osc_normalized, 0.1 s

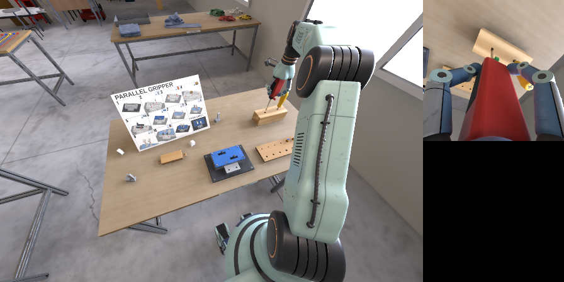R 532 -327 215, 2 0 -100, -4 -100 0, 41, tips 0 -30 146, 26 17 147, -22 10 145. Base. Camera 41 186 658, 55 -19 -81, -32 -95 0

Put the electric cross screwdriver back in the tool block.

[0.003, 0.001, -0.037, 0.000, 0.000, 0.009, 0.63, 0.000, 0.000, 0.000, 0.000, 0.000, 0.000, 0.000, 0.000, 0.000, 0.000, 0.000, 0.000]
